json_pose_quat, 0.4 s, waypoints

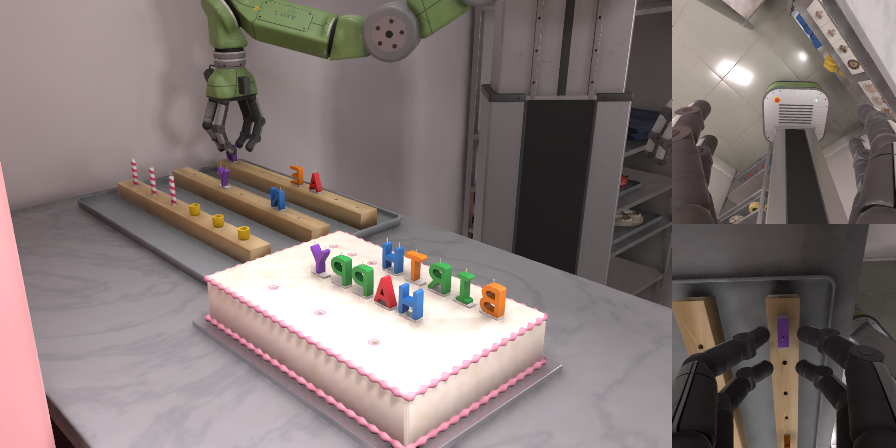R 1 -633 72, 0 0 -100, -69 73 0, 24, tips 18 -20 147, 18 20 147, -18 19 147, -18 -19 147. L 378 87 160, 0 0 -100, 0 -100 0, 126, tips 18 74 147, 18 -74 147, -18 -74 147, -18 74 147. Base. Camera 1308 -376 414, -93 -5 -36, -4 100 -1
{"right": {"position": [0.001, -0.633, 0.072], "rotation": [0.001, -0.370, 0.929, 0.001], "gripper": 0.024, "thumb": [0.018, -0.020, 0.147], "index": [0.018, 0.020, 0.147], "middle": [-0.018, 0.019, 0.147], "ring": [-0.018, -0.019, 0.147]}, "left": {"position": [0.378, 0.087, 0.160], "rotation": [0.001, -1.000, 0.000, 0.000], "gripper": 0.126, "thumb": [0.018, 0.074, 0.147], "index": [0.018, -0.074, 0.147], "middle": [-0.018, -0.074, 0.147], "ring": [-0.018, 0.074, 0.147]}, "base": [0.000, 0.000, 0.000]}

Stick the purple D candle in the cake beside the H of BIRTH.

{"right": {"position": [0.001, -0.634, 0.072], "gripper": 0.000, "thumb": [0.018, -0.010, 0.147], "index": [0.018, 0.009, 0.147]}, "left": {"rotation": [0.000, -1.000, 0.000, 0.000]}}
